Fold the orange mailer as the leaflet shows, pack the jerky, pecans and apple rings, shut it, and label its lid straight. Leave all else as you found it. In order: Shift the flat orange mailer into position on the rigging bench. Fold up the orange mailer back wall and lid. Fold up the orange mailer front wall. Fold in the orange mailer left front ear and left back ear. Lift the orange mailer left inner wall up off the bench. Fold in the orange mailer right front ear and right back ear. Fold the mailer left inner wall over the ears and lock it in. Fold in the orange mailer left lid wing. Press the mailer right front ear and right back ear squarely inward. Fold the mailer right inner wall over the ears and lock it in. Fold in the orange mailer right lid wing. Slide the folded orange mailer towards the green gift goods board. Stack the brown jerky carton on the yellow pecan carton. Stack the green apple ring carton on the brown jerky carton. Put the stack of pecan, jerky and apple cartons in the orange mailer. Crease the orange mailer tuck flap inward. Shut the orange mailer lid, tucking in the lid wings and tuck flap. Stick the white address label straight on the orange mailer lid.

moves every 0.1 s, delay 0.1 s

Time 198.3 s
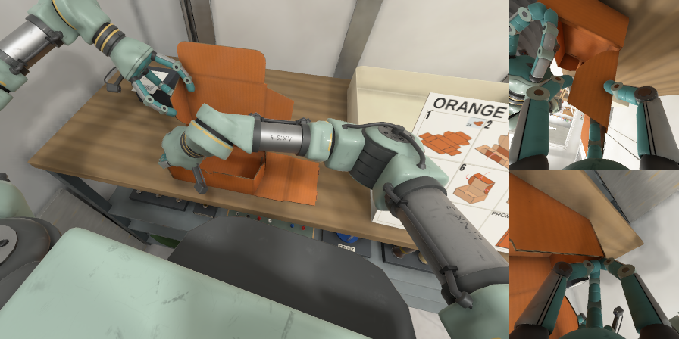C556 R451611334440572535421440488001t500503640i503511648m490507649e556575306 L456588361568571482459557572054t500526646i536475650m468483649e384560311 E519555

Li491510497m506502498
Lt500501501i493509498m504501499
L501499499501501500500
L499498499505505499500
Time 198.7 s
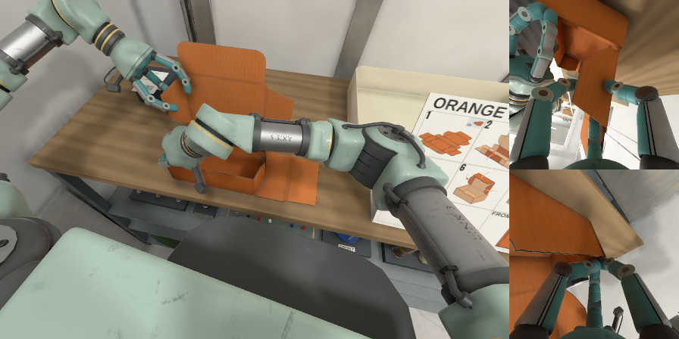C556 R451611335440572535421440488001t500503640i503511648m490507649e556574306 L456588362568571483459557572041t500527646i526484647m476486647e384560311 E519555

L497497500510510497500i499501499
L495495500513514496500
L494494501514515496500
L494495501515515496500t500499499
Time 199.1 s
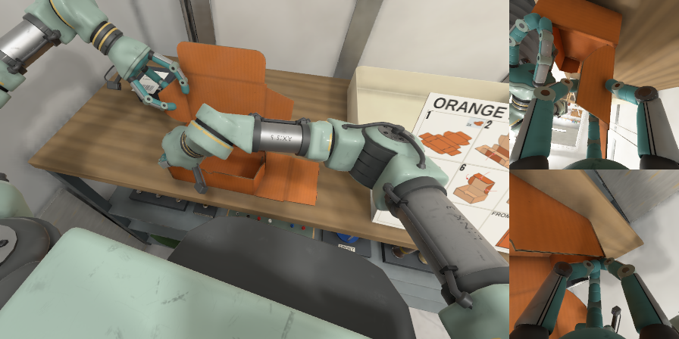C556 R451611334440572535421440488001t500503640i503511648m490507649e556574306 L455587362569571483469550581039t500528647i523486647m477486647e384560311 E519555

L495496501515515496500
L496496501515515496500
L496496501515515497500
L496497501515515497500
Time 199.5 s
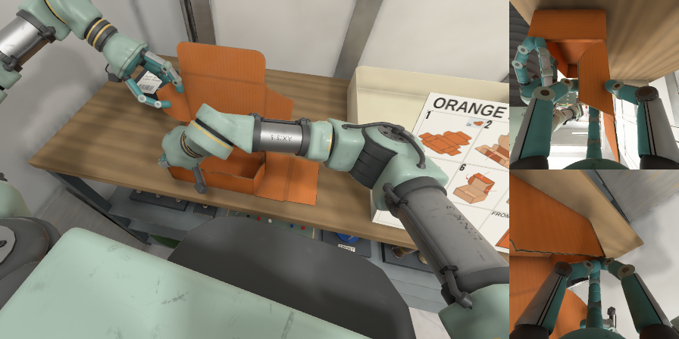C556 R451611335440572535421440488001t500503640i503511648m490507649e556574306 L453585362569571483489534593038t500527646i523486646m477486647e383559310 E519555

L496497501514515496500
L496497502514515496500
L496497502514515496500
L496497503515515496500
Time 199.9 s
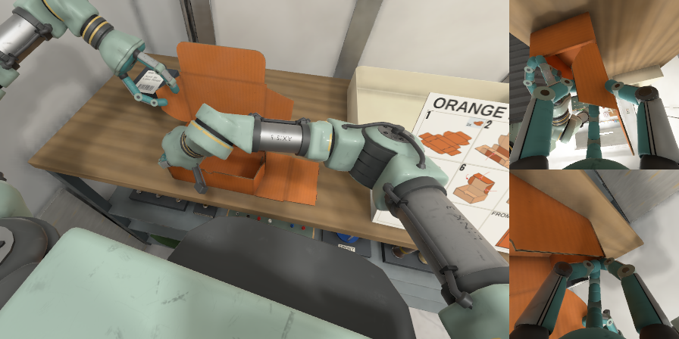C556 R451611335440572535421440488001t500503640i503511648m490507649e555574306 L451585363569571483509516598038t500527646i523486646m477486647e383559311 E519555

L495497503514514497500
L493493501512512497500
L491488497508508498500
L488482494504504499500
